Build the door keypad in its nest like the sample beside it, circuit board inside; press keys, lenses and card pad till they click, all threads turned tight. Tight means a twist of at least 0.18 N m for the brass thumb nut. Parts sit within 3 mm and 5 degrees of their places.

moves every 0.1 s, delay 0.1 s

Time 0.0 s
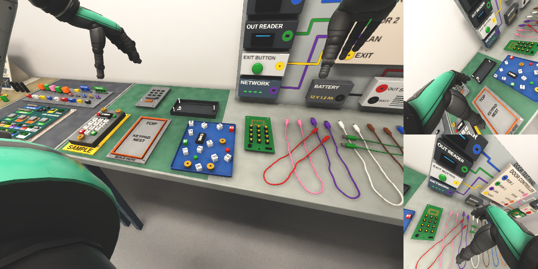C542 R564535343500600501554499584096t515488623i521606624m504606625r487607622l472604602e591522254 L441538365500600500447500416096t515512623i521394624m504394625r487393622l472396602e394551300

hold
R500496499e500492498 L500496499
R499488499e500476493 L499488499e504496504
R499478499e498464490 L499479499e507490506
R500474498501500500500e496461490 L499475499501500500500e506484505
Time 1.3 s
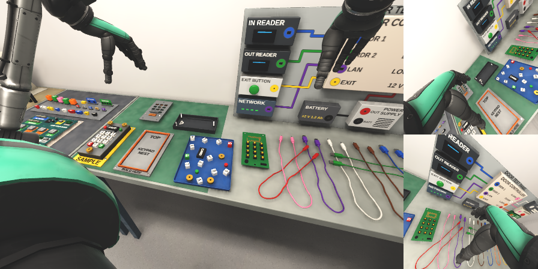C539 R567536347501600501554499584096t515488623i521606624m504606625r487607622l472604602e592513253 L445540370500600500446500416096t515512623i521394624m504394625r487393622l472396602e401557308

hold
R499499499 Lt500502499i500497498m500499499
Lt500509496i500489495m500493497r500497498l500499499
Lt500517490i500481488m500485491r500489494l499493495
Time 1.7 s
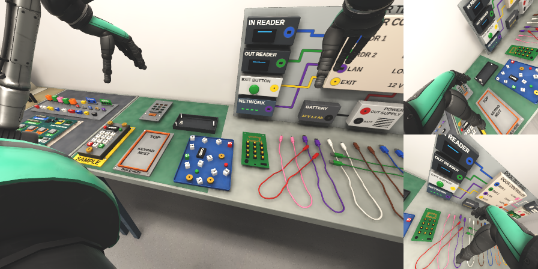C539 R567536347501600501554499584096t515488623i521606624m504606625r487607622l472604602e592513253 L444540370500600500446500416096t515513623i521394624m504393625r487393622l472396602e401557308

Lt499519487i500479486m500483489r500485491l499489492
Lt500515488i500486489m500484487r500484489l498481484
Lt499509492i500492492m500489491
Lr500494494l499492492
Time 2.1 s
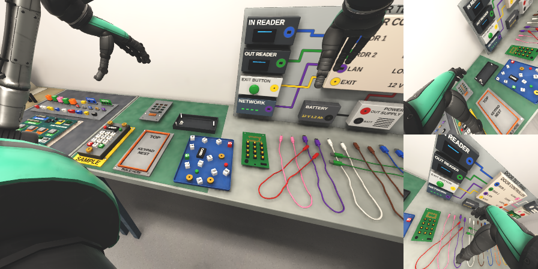C539 R567536347501600501554499584096t515488623i521606624m504606625r487607622l472604602e592513252 L444540370500600500446500416096t515534609i521373610m504374612r487377611l471382592e401557308

Lt500502498m500497498r500494494l499496495
R501499499 L501500500t501499501i500503503m500502502r500502502l501502502
R505500491499501500500 L506507506500499500500t501493506i500509508m500508507r500509508l502508508e496497497
R510500479499502500500 L512517514500497499500t500488509i500513510m500513510r500511509l501505505e495498495
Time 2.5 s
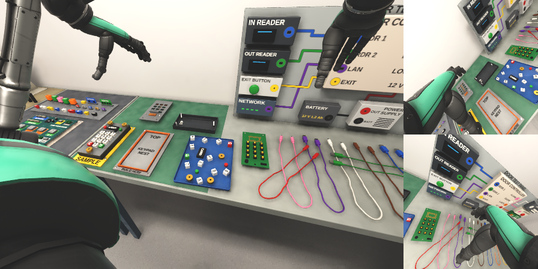C539 R567536347501600501554499584096t515488623i521606624m504606625r487607622l472604602e592513252 L444540370500600500446500416096t515536607i521371608m504370609r487371606l470379588e401557308

R516500465500503501500 L520530523500496499500t500488509m500513509r500506504l500505505e498499498
R522499453500504501500 L527538530500494499500t500491506i500507505m500506504r500505503l500503502
R525500446499505500500 L531544534500493498500t500494504i500502501m500501500e505502505
R525499445499505500500 L532544536501493498500t500490504i500510504m500505501e510504509
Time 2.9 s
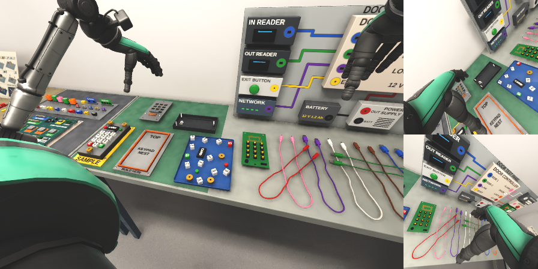C539 R574536330500600501558499581096t515488623i521606624m504606625r487607622l472604602e602514242 L454553381501600499453500412096t515522618i521384618m504384619r487383615l472388596e400556307

R525499445499504500500 L532545536501493498500t500505496i500501500m500502501e516507514
R525500444499504500500 L531544537501493498500t500503498i500499500e524514517
R525500444499505500500 L532544537501494498500t500494502i500501500m500499500
R525499444499505501500 L533543537501494498500t501470508i500514504m500507501
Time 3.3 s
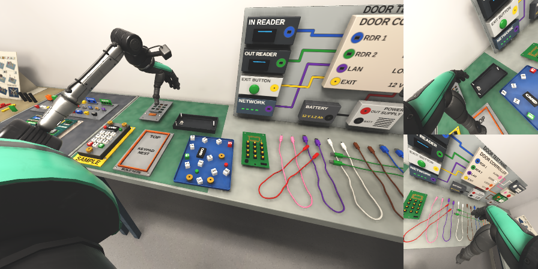C539 R585536307501600501563498577096t515488623i521606624m504606625r487607622l472604602e613517222 L467573396503600499462500408096t515522617i521386619m504386620r487384616l472388596e407558312

R525499444499505501500 L533545536501493498500t500501500i500499500m500500501
R525500444498505500500 L532544537502493498500t500498501i500500501m500501501
R525499444498504500500 L532544537502493498500t500516495i500491497m500496500
R525499444499504501500 L531544536502493499500
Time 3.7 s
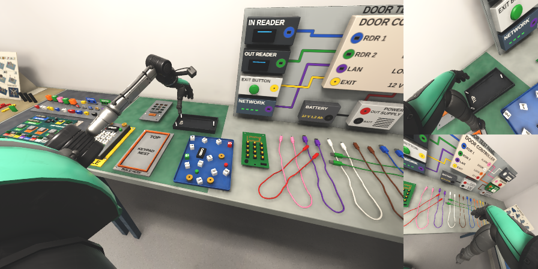C539 R595536284500600501569499572096t515488623i521606624m504606625r487607622l472604602e618521200 L480592412506600500470501404096t515512622i521390621m504387621r487384616l472388596e423567320

R525499444499505501500 L526543529501494499500t500508497
R525500444499505500500 L519540520501496499500
R524499444499505500500 L510531511
R524499445499505500500 L504520504
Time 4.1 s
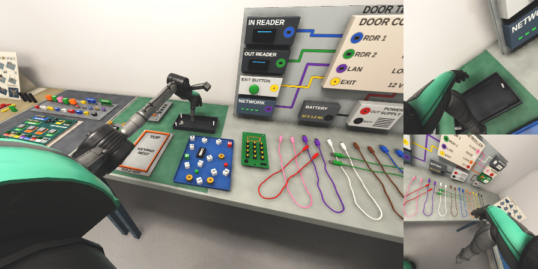C539 R606536260500600501574499567096t515488623i521606624m504606625r487607622l472604602e614528175 L489610422507600500477501403096t515521619i521386619m504386621r487384616l472388596e440571324

R524499446499504500500 L501511501
R523499448499504500500e474520460 L500506500
R519499457499504500500e479518471
R514500469e484513480
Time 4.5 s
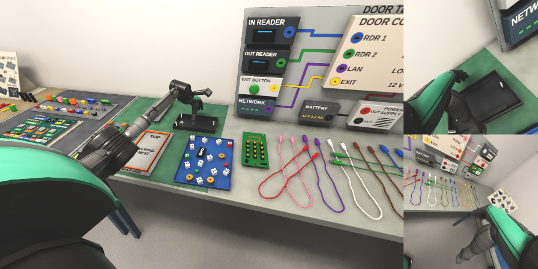C539 R616536238500600500578500562096t515488623i521606624m504606625r487607622l472604602e604536155 L490614423507600501477502403096t515521618i521386619m504386621r487384616l472388596e442572324

R508499484500501500500e490505490 L500499501
R503500495e496502497
R500500500e500501501
hold
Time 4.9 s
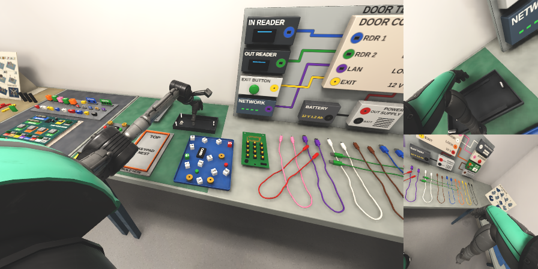C539 R619536232500600500579500561096t515488623i521606624m504606625r487607622l472604602e599540149 L490615423507600501477502403096t515521618i521386619m504386621r487384616l472388596e442572323

hold
L500506495
L500513492500499500500
L499517493
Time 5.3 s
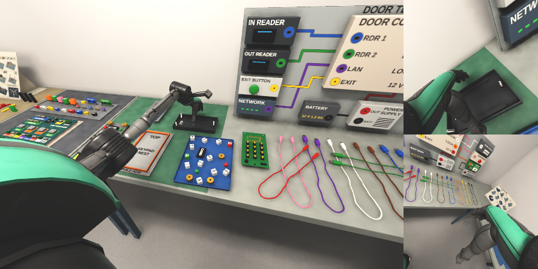C539 R619536232500600500579500561096t515488623i521606624m504606625r487607622l472604602e599540149 L490616422507600501477502403096t515521618i521386619m504386621r487384616l472388596e442573323

L500516497t500496502i500502502m500503502r500502502l500504503
L500511499t500491505i500508505m500509505r500508505l500509507
Lt500487506i500512506m500513504r500512505l500511508
Lt500488504i500512504m500501499r500502501l500509506
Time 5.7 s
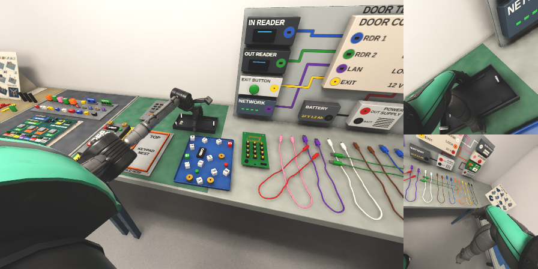C539 R619536232500600500579500561096t515488623i521606624m504606625r487607622l472604602e599540150 L490621421507600502478503402096t515516622i521389622m504388623r487389619l472393600e441575321

Lt500495501i500504501m500500499r500501500l500503502
Lt500486503i500505501m500501500
Lt500478504i499511503m500507502r500502501
Lt500476505i499513505m500507502
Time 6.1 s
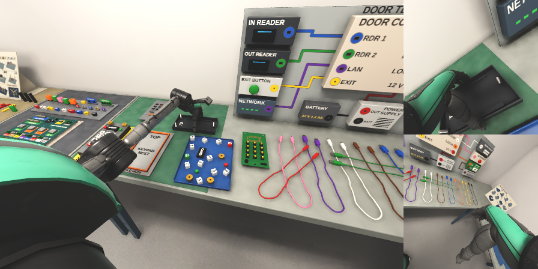C539 R619536232500600500579500561096t515488623i521606624m504606625r487607622l472604602e599540150 L490622420507600501478503402096t515513622i521391622m504390623r487390620l472399604e441575321

L500499500t500478504i499514504r500503501
L500491500r500504501
L500480500r500505501
L499468500500501500500t500477504i500514504m500513503r500502501l500501500
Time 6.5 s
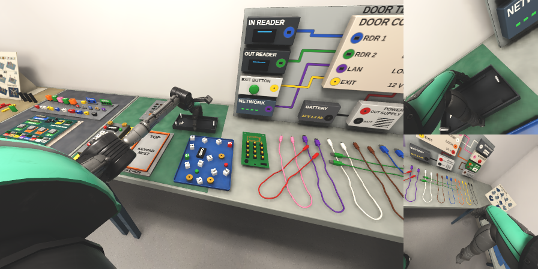C539 R619536232500600500579500561096t515488623i521606624m504606625r487607622l472604602e599540150 L490619420507600501478503402094t516504625i520401626m504389623r487393621l472398604e441575321

L498459498500502500500t500482503i500509502m501517503r500505501l501505502
L490461491500509500500t499483502
L479470483500517500500t500485501m501510501l500500501
L470485475499524500500t500493499i500502499m500502499r500503500
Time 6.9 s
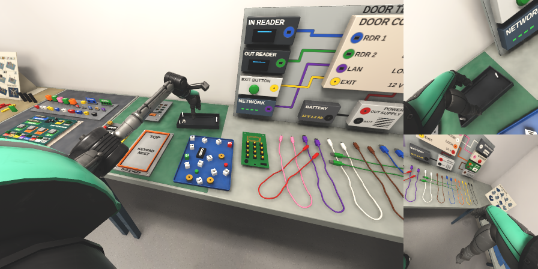C539 R619536232500600500579500561096t515488623i521606624m504606625r487607622l472604602e599540150 L487604418507600501470503405063t515486628i520412628m504404626r487398622l472403606e436572322

L466495472499528500500t500521497i501489497m500496499
L477500481500520500500e472494490
L491500493
hold
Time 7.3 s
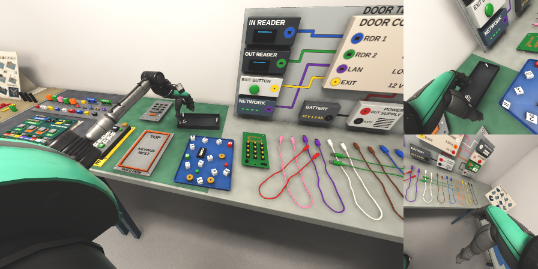C539 R619536232500600500579500561096t515488623i521606624m504606625r487607622l472604602e600540150 L477601409507600499442503418085t515502625i521403626m504401625r487400622l472402606e422570317

L501501500499500500500
hold
hold
L507502508500493500500t500501500i500498500m500499500r500499500l500497499
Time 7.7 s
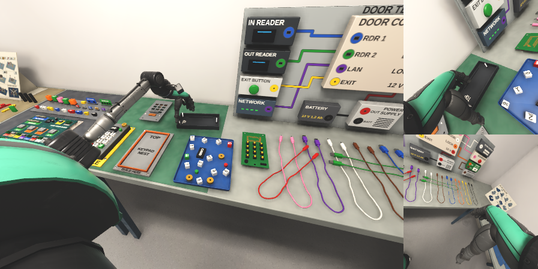C539 R619536232500600500579500561096t515488623i521606624m504606625r487607622l472604602e599540149 L476602409507600498442503418090t515506625i521401625m504400625r487400622l472402606e421570317

L517504517500484500500t500506498i500493499m500493500r500493500l500493496
L529507527500475500500t500512495i500488496m500488497r500488497l500492495
L535510533500470500500t500513494i500488494m500486495r500487495l500489492
L533517530501473500500l500491494
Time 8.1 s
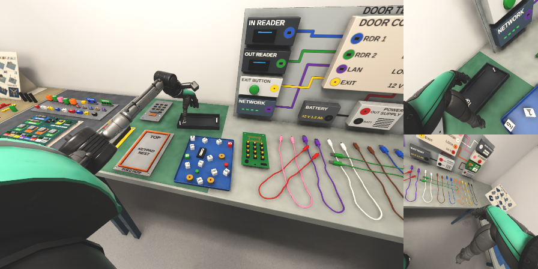C539 R619536232500600500579500561096t515488623i521606624m504606625r487607622l472604602e599540150 L485604417507600499466502406096t515514622i521392623m504392624r487391620l472395602e430570321

L524523521501480500500i500495497
L512522511501488500500t500502499m500499499
L503516505
L499509501
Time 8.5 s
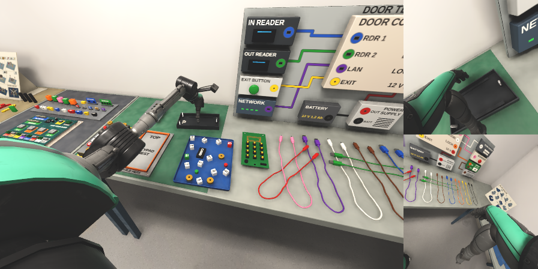C539 R619536232500600500579500561096t515488623i521606624m504606625r487607622l472604602e599540149 L493613425507600501490502401096t515520618i521386619m504385620r487385617l472387596e447570325

L500505500
hold
hold
L500500500
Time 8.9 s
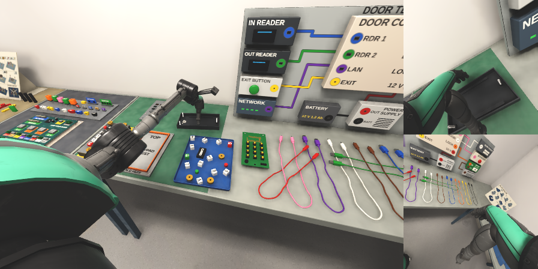C539 R619536232500600500579500561096t515488623i521606624m504606625r487607622l472604602e599540149 L493615425507600502490502401096t515521618i521386619m504385620r487385617l472388596e448571325

hold
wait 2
L500507500
L501514500
L501517500
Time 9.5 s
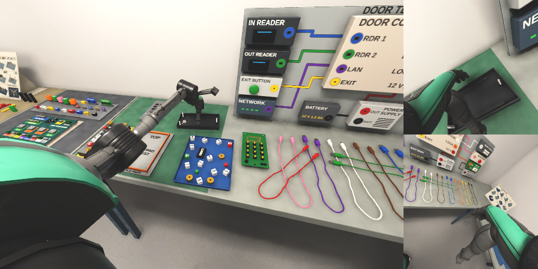C539 R619536232500600500579500561096t515488623i521606624m504606625r487607622l472604602e599540149 L493616425507600502490502401096t515521618i521386619m504385620r487385617l472388596e448571325

L501514500t500497502i500502502m500502502r500503502l500502502
L500509499t500491505i500508505m500508505r500508505l500507505
L500503499t500488506i500512506m500512505r500512504l500510507
Lt500488504i500514504m500500499r500513503
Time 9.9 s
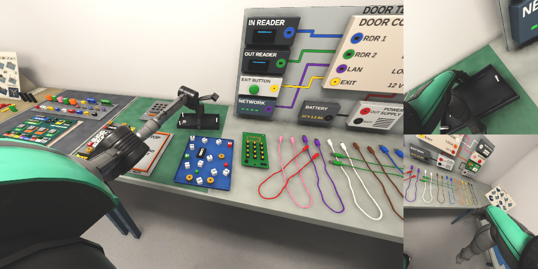C539 R619536232500600500579500561096t515488623i521606624m504606625r487607622l472604602e599540149 L494621425507600502490503401096t515518620i521387621m504385621r487387619l472390598e449572324

Lt500498500i500503501m500501499r500504501l500503502
Lt500496500i500501500m500501499r500499501
L500502500t500495501i500502501m500503501r500500501
L500492500t500494501m500503501
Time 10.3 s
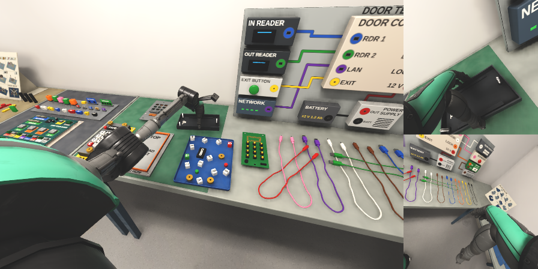C539 R619536232500600500579500561096t515488623i521606624m504606625r487607622l472604602e599540150 L494621425507600503490504401096t515512623i521393623m504389622r487394621l472397603e449573324

L499481500t500497501m500502501
L499466500t500497501l500501500
L497459497499502500500t500490503i500509502m500509503r500505500l500503502
L488464489499510500500t500498501i500504501m500500501r500502500l500501500
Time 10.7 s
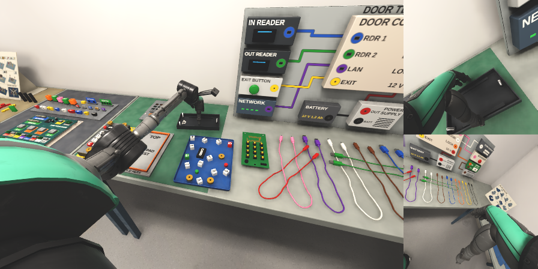C539 R619536232500600500579500561096t515488623i521606624m504606625r487607622l472604602e599540149 L493616425507600502490503401096t515507624i521397625m504391623r488395622l472397603e447571324

L488481489500510500500m500504501r500504500l500499500
L493495495500505500500t500503499m500501500l500499500
Lt500492501i500504501m500505501l500502501
Lt500501500i500500499l500499500
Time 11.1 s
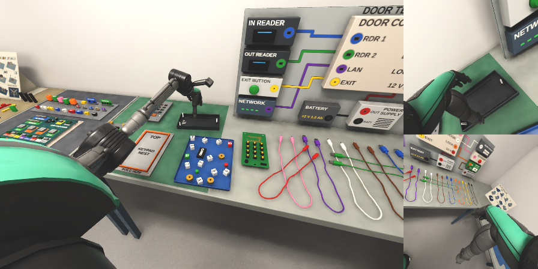C539 R619536232500600500579500561096t515488623i521606624m504606625r487607622l472604602e599540150 L490604422507600501480503402091t515505625i521401626m504396625r488400622l472397603e441570324

Li500499499m500503500l500501501
Li500497499m500502500
hold
L500501500t500505499i500495500m500496500r500495500l500497499
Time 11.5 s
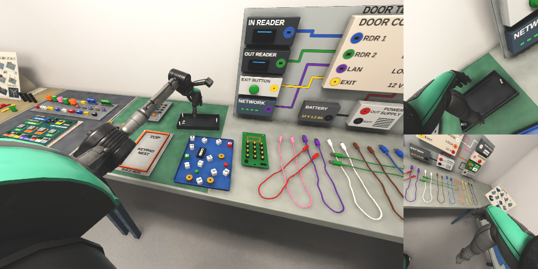C539 R619536232500600500579500561096t515488623i521606624m504606625r487607622l472604602e599540149 L490604422507600501480502402089t515505625i521402625m504400625r488400622l472400605e441570324

L502504501500498500500t500510496i500491497m500490498r500490498l500494496
L504506502500497500500t500514494i500487494m500485495r500485495l500491494
L505507503500496500500i500491494l500492495
L505507503500496500500t500507496i500491495m500494497
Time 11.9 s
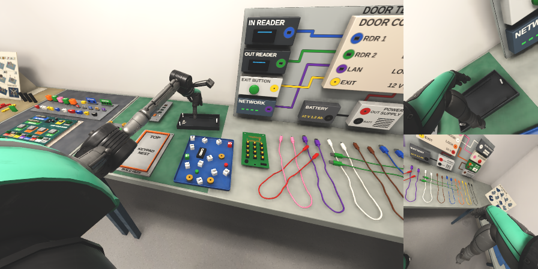C539 R619536232500600500579500561096t515488623i521606624m504606625r487607622l472604602e599540149 L491606422507600501482502402096t515514622i521394624m504391624r488391620l473397603e442570324

L504507502500497500500t501503498i500496497
L504508502500497500500l499496497
L503508502501497500500
L503510502501497500500t501500500
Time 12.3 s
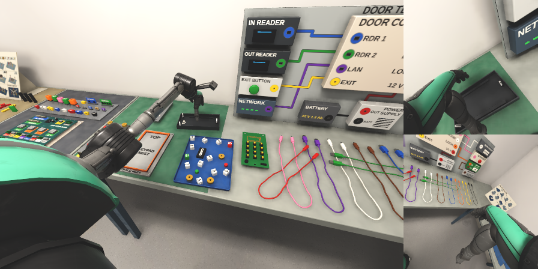C539 R619536232500600500579500561096t515488623i521606624m504606625r487607622l472604602e599540149 L493609423507600501487502401096t516521618i521386619m504385621r488385617l472390598e445571325

L502514501500498500500t499500500
L501517501
L500519500
L500518500
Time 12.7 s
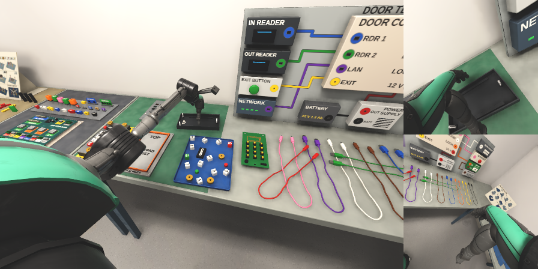C539 R619536232500600500579500561096t515488623i521606624m504606625r487607622l472604602e599540149 L494615424507600502490502400096t516521618i521386619m504385621r488385617l472389598e447572324

L500516500
L500512500
hold
hold
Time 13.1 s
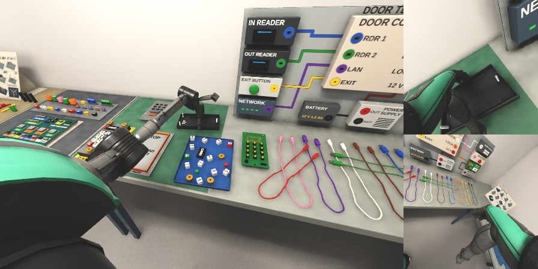C539 R619536232500600500579500561096t515488623i521606624m504606625r487607622l472604602e599540149 L494621424507600502490502401096t515521618i521386619m504385620r488385617l472389598e448573323

hold
L498502504
L497504508
L498507507m500502501
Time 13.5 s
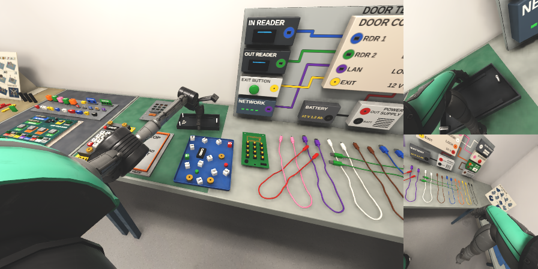C539 R619536232500600500579500561096t515488623i521606624m504606625r487607622l472604602e599540150 L493622425507600502490502401096t515521618i521385619m504384620r488385617l472389598e449573324

L499508503m500501500
L500506500
hold
Lm500499500
